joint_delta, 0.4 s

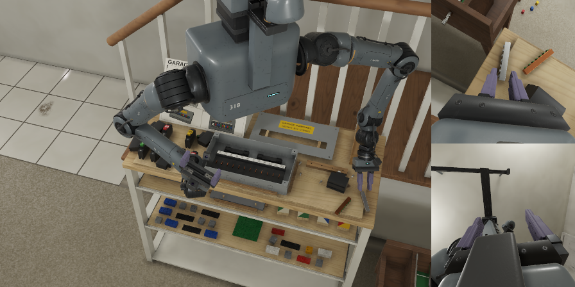R joints -43 23 -21 131 44 72 143, 240 -246 565, 38 0 92, 73 61 -30, 94. L joints 28 74 -123 92 34 -6 -110, 197 455 60, 49 -19 -85, -36 -93 0, 28. Torso joints 698. Base. Camera 1128 -541 1625, -65 25 -72, 38 92 -3

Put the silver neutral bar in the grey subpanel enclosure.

L488446514436492498526500 B500500500
